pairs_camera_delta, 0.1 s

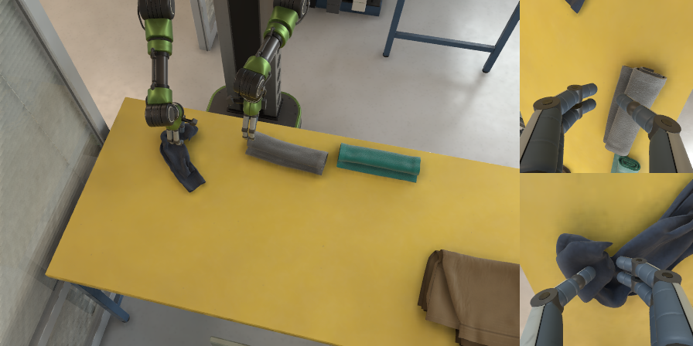R -286 -135 1774, 4 48 88, -23 86 -46, 27, tips 0 -23 145, 12 21 146, -12 21 147. L -28 -135 1648, -6 76 65, 23 -62 75, 26, tips 0 22 146, 12 -20 147, -12 -21 147. Base. Camera 2328, -3 -47 -88

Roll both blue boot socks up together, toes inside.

R: position x=-1 y=+2 z=-2 grip=+8 thumb thumb_x=+0 thumb_y=-3 thumb_z=+0 index index_x=+0 index_y=+4 index_z=+0 middle middle_x=+0 middle_y=+5 middle_z=+0 | L: position x=+0 y=+0 z=+0 grip=-1 thumb thumb_x=+0 thumb_y=+0 thumb_z=+0 index index_x=+0 index_y=+0 index_z=+0 middle middle_x=+0 middle_y=+0 middle_z=+0 | base forward=+0 left=+0 turn_left=+0.0
